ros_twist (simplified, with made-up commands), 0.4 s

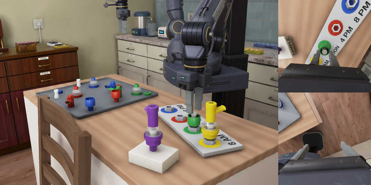R 351 -293 237, 0 0 -100, 0 -100 0, 110. L 330 625 91, 0 0 -100, -89 -46 0, 30. Base. Camera 707 1430 421, -24 -92 -30, -97 26 -3

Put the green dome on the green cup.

right_twist: {linear: {x: 0.000, y: 0.000, z: 0.000}, angular: {x: 0.00, y: 0.00, z: 0.00}}
right_gripper: {position: 0.110}
left_twist: {linear: {x: 0.023, y: -0.171, z: 0.096}, angular: {x: 0.01, y: -0.01, z: 0.85}}
left_gripper: {position: 0.064}
cmd_vel: {linear: {x: 0.000, y: 0.000}, angular: {z: 0.000}}
